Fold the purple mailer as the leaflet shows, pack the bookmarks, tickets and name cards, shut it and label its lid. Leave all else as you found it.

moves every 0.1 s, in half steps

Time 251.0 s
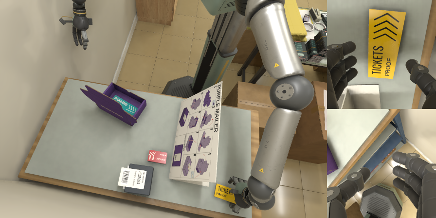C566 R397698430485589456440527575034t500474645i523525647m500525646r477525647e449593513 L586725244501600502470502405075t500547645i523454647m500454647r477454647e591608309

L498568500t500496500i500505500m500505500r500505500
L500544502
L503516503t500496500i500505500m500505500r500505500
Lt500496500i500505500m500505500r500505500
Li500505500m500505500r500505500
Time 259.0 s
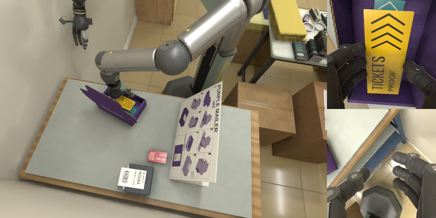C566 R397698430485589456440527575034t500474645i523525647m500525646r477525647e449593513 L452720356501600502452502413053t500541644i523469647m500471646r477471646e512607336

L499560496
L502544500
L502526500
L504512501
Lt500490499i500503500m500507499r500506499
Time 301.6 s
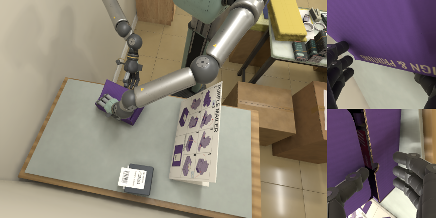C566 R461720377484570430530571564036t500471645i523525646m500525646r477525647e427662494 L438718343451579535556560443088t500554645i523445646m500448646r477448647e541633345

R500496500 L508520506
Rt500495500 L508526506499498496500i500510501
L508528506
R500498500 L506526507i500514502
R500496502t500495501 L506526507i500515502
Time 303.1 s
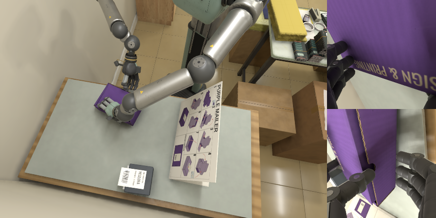C566 R460720374487578439534562571030t500482640i523530646m500530646r477530647e426660483 L438723341451580535556559442084t500552645i523444646m500450647r477450647e539635347

R494526485t500472506 L504492516t500508500i500498500m500492500r500492500
R497516486t500469506 L504492516t500505501
Rt500467505 Lt500501501
Rt500467504 Lt500497502
R493506487t500467503 Lt500494502
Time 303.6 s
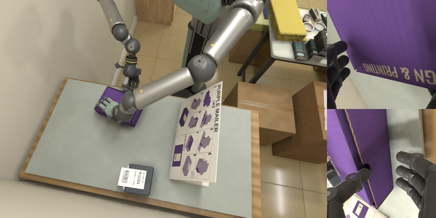C566 R460723374487577438533562571038t500474642i523530646m500530646r477530647e427661485 L438721340451580534555559440106t500566643i523442646m500443647r477442647e539634347

Rt500467503 L505504519t500493502
Rt500468502 Lt500491502
Rt500469501 L504504524t500489503
Lt500488503
Lt500487503
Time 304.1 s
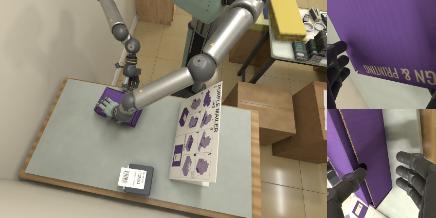C566 R460723375487577438533563571044t500468644i523530646m500530646r477530647e427661485 L438721339451580533555558440106t500566644i523442646m500442647r477442647e539634347

R497498488 L502502518505496497500t500486503
R504496499502500500500 L502498508502498500500t500485503
R505480503 L501496504t500485502
R504458501t500480500 L502496508502496500500t500486502
R493456481502492500500t500487500 Lt500487501
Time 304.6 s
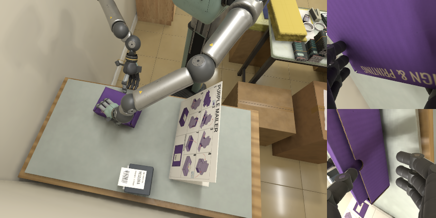C566 R461719376486577438533562571059t500453646i523530646m500530646r477530647e426660485 L438721338451580534553558439100t500560645i523440646m500442647r477442647e539633347

R479472456501482498500t500492500 L503498512t500488501
R476486452501482498500t500494500 Li500504502
R484494467t500492500 Li500505502
Rt500489501 Li500506502
Li500507502
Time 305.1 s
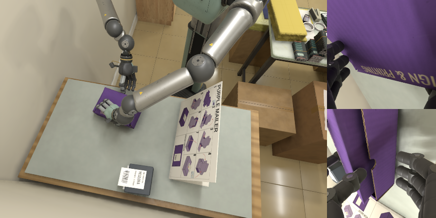C566 R458715371494578437526562574044t500468644i523530646m500530646r477530647e425657483 L438721336450580534553559439099t500559645i523438646m500442647r477442647e538634347

Lt500489501
L501502522501496498500i500508502
Rt500481502 Lt500489501
Rt500480502 Li500508501
R498500492t500479502 Li500509501
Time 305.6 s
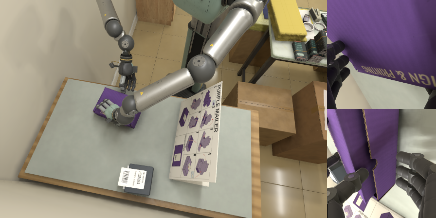C566 R458715371494578437526562574041t500471644i523530646m500530646r477530647e425657483 L438721337450579534553560439100t500560645i523439646m500442647r477442647e539634347

R509500510502504500500t500478502
R519498528502506501500t500478502 L501500522i500510501
R523492534t500480502
R514482525500500500500t500485501 Lt500490501i500511502
R504468507t500491500 Li500510502
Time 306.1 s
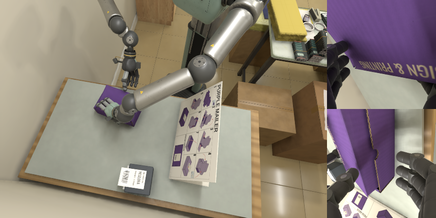C566 R462714377491578438528562573060t500453646i523530646m500530646r477530647e424657486 L438721339450580534554559440093t500553646i523446647m500442647r477442647e539634346

R497460486t500509499 Lt500498500i500499500
R488470460t500516499 Lt500501500i500497500
R483488447t500516499 Lt500503500i500496499
R491496465t500511499 Lt500504500i500496500
Lt500506499i500497499
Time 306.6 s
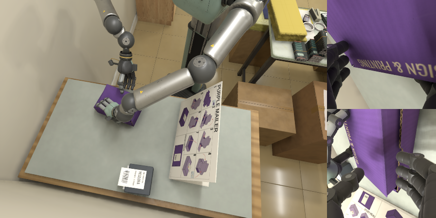C566 R458708368492578438528561574047t500465645i523530646m500530646r477530647e424654478 L438721339450580534554559440094t500554646i523444647m500442647r477442647e539634346

Lt500506499
hold
hold
hold
R500500500
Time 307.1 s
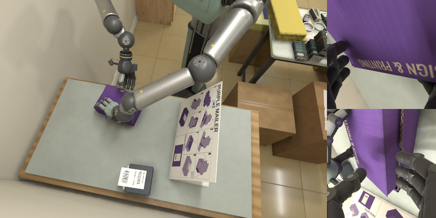C566 R458708368492578438528561574044t500468645i523530646m500530646r477530647e424654478 L438721339450580534554559440099t500559645i523442646m500442647r477442647e539634346

R500498502
hold
hold
hold
R499518506
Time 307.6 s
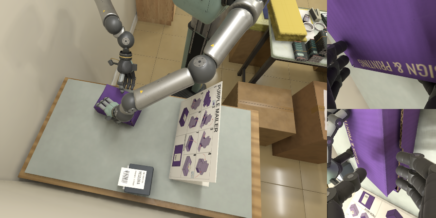C566 R458708369492578438528561574044t500468645i523530646m500530646r477530647e424654478 L438721339450580534554559440099t500559645i523442646m500442647r477442647e539634346

R499538511500502500500
R499542511
R499536506
R499532502
R500530502
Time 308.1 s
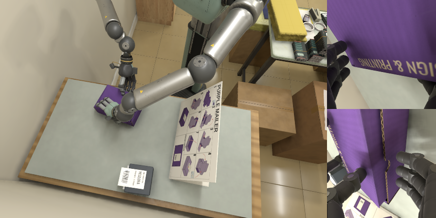C566 R458718370491578438529561574044t500468645i523530646m500530646r477530647e426658482 L438721339450580534554559440099t500559645i523442646m500442647r477442647e539634346

R500526502
R500522500
R500518500
R500512500
hold
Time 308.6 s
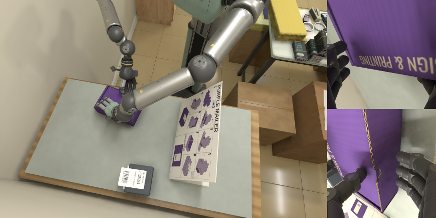C566 R457723370491578438529562573044t500468644i523530646m500530646r477530647e427660484 L438721339450580534554559440099t500559645i523442646m500442647r477442647e539634346

Rt500500501
hold
hold
R501484504 L503472497t500499500i500501500m500501500r500501500
R504462507 L505444495
R511436518 L513422493e521452478
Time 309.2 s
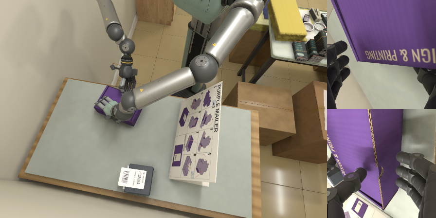C566 R457720371491578438529562573044t500468645i523530646m500530646r477530647e426659484 L438716338450580533555559440098t500559645i523443646m500443647r477442647e541631345

R512424534500498500500 L518412498499500502500e532446471
R495424548 L516400500490500509500
R467430560 L511394503483500514500
R430436569 L507390504477500522500
R409446572 L505386505470500528500
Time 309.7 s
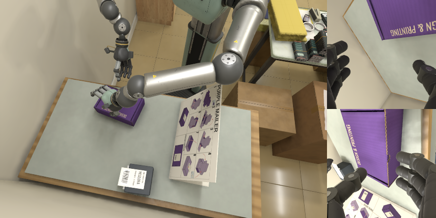C566 R451701385492578438528562573044t500468645i523530646m500530646r477530647e420648495 L441689338442578524548557433098t500558645i523443646m500443647r477443647e556617335

R438466548 L503378505468500529500e561454481
R482488517 L503372505468500529500e552452487
L507370502470500528500e548454492
R503500497 L508374500471500526500e540458496
L504420501482500517500e522478499
